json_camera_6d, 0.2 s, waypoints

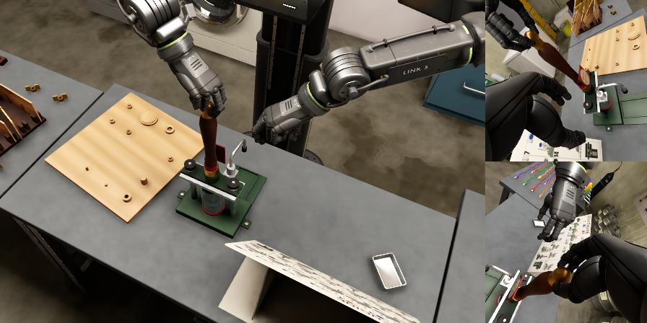R -68 -106 808, -4 58 81, 79 51 -33, 19, tips 13 23 104, 21 55 105, 4 55 105, -8 34 50, -18 33 46. L 70 -50 860, -3 59 81, 100 -3 6, 50, tips 12 -8 104, 20 -70 106, 5 -71 105, -8 -34 56, -18 -33 50. Base. Camera 985, 2 -59 -81
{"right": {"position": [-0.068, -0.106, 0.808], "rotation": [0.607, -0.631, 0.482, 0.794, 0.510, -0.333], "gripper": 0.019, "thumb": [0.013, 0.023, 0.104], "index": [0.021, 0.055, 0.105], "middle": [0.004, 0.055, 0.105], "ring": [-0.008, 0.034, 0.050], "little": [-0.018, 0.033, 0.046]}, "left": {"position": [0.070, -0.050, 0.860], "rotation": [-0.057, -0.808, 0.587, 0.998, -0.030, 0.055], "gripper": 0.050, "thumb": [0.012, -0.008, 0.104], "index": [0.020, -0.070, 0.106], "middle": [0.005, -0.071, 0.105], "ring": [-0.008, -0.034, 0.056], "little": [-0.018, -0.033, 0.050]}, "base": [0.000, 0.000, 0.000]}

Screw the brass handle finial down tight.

{"right": {"position": [-0.068, -0.106, 0.807], "rotation": [0.936, -0.272, 0.224, 0.351, 0.759, -0.548], "gripper": 0.004, "thumb": [0.016, 0.051, 0.092], "index": [0.018, 0.040, 0.100], "middle": [0.004, 0.040, 0.099], "ring": [-0.008, 0.034, 0.049], "little": [-0.018, 0.033, 0.044]}, "left": {"position": [0.070, -0.049, 0.859], "rotation": [-0.057, -0.808, 0.586, 0.998, -0.031, 0.054], "gripper": 0.050, "thumb": [0.013, -0.008, 0.104], "index": [0.020, -0.070, 0.106], "middle": [0.005, -0.071, 0.105], "ring": [-0.008, -0.034, 0.056], "little": [-0.017, -0.032, 0.049]}, "base": [0.000, 0.000, 0.000]}
